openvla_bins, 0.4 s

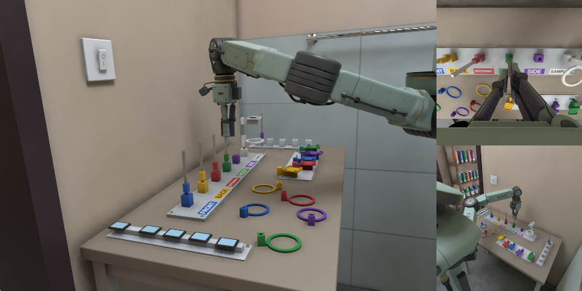R 28 -43 1006, 5 97 22, 37 -22 90, 4. Base. Camera 324, -5 -97 -22

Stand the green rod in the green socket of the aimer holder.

129 128 128 128 128 127 43 128 128 128
